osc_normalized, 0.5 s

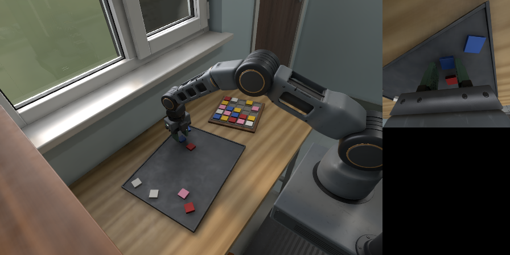R 633 111 41, -1 0 -100, -18 -98 0, 37. Base. Camera 106 545 689, 54 -51 -67, -75 -66 -9

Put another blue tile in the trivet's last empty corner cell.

[-0.004, -0.014, -0.072, 0.000, -0.002, -0.021, 0.21, 0.000, 0.000, 0.000]
